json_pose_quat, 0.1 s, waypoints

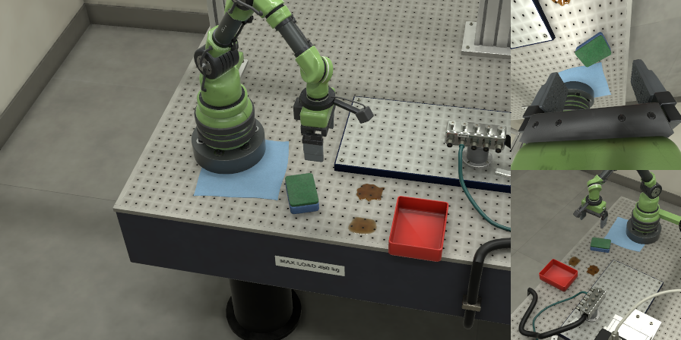R 262 -148 206, 0 0 -100, 0 -100 0, 94. Camera 560 -1381 1343, -25 68 -69, 96 26 -8
{"arm": {"position": [0.262, -0.148, 0.206], "rotation": [0.001, 1.000, -0.001, 0.000], "gripper": 0.094}}

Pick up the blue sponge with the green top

{"arm": {"position": [0.252, -0.144, 0.187], "rotation": [0.001, 0.996, -0.084, 0.001]}}
